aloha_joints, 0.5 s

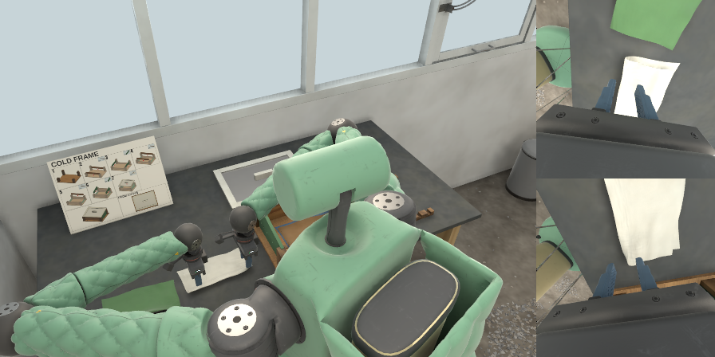R joints 80 41 -104 134 68 -82 23, 496 -83 70, 3 -1 -100, 96 -29 3, 36. L joints 81 42 -102 129 -110 79 -18, 553 89 69, 4 -1 -100, 95 -29 4, 35. Torso joints 704. Base. Camera -295 489 1235, 58 -51 -63, -67 -74 -3
[1.412, 0.740, -1.786, 2.245, -1.912, 1.383, -0.318, 0.31, 1.403, 0.720, -1.814, 2.346, 1.189, -1.429, 0.398, 0.32, 0.704, 0.000, 0.000, 0.000]

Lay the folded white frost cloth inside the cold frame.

[1.366, 0.747, -1.812, 2.226, -1.972, 1.355, -0.326, 0.31, 1.353, 0.699, -1.840, 2.313, 1.124, -1.408, 0.405, 0.32, 0.704, 0.000, 0.000, 0.000]
